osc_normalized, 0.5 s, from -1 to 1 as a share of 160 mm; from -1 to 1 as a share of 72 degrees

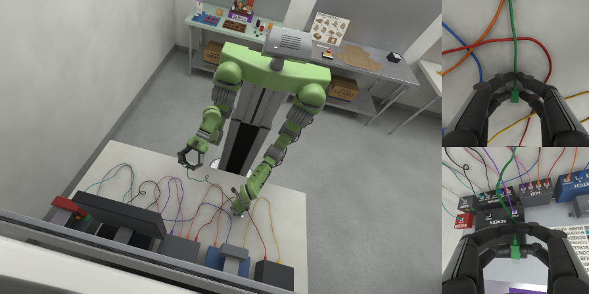R 478 -261 330, 76 -18 -62, 24 97 1, 0, tips 18 -6 129, 18 4 131, -18 11 128, -18 -13 129. L 479 40 17, 1 0 -100, -75 66 0, 0, tips 19 8 149, 18 -8 149, -18 -15 147, -18 15 147. Base. Camera 893 -119 1124, -59 -2 -81, -23 96 14

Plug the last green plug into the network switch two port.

[0.002, 0.004, -0.006, -0.001, 0.003, 0.000, 1.00, 0.000, 0.000, 0.000, 0.000, -0.007, -0.005, 0.000, 0.000, 0.000, 0.000, 0.000, 0.000, -0.002, 0.002, 0.003, 0.000, 0.000, 0.000, 1.00, 0.000, -0.198, -0.180, 0.000, 0.257, -0.294, 0.000, 0.282, -0.260, 0.000, -0.285, -0.265, 0.000, 0.000, 0.000]
